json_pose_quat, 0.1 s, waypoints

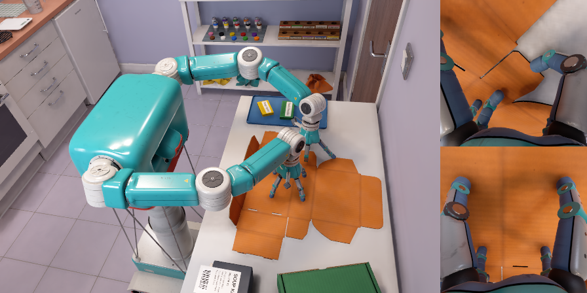R 541 0 12, 0 0 -100, -73 68 0, 126, tips 0 -73 123, 73 0 123, 0 73 123, -73 0 123. L 593 152 7, -1 -20 -98, 3 98 -20, 50, tips 0 35 112, 97 0 108, 0 -28 111, -95 0 109. Base. Camera 592 -751 973, -25 66 -71, 96 24 -11
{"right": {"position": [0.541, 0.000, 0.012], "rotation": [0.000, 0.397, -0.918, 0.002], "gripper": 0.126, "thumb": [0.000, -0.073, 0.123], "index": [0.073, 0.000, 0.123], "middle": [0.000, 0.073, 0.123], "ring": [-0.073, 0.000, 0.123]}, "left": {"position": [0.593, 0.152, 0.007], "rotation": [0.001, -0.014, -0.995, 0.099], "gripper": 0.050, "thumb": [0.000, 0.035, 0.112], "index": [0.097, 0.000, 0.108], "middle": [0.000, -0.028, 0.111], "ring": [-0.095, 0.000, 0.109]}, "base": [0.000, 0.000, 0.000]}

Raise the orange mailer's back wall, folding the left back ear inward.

{"right": {"position": [0.541, 0.000, -0.006], "rotation": [-0.002, 0.398, -0.918, 0.001], "gripper": 0.118, "thumb": [0.000, -0.066, 0.125], "index": [0.060, 0.000, 0.127], "middle": [0.000, 0.060, 0.126], "ring": [-0.068, 0.000, 0.125]}, "left": {"position": [0.595, 0.143, 0.027], "rotation": [0.004, -0.018, -0.983, 0.185], "gripper": 0.038, "thumb": [0.000, 0.025, 0.111], "index": [0.096, 0.000, 0.108], "middle": [0.000, -0.029, 0.111], "ring": [-0.098, 0.000, 0.108]}}
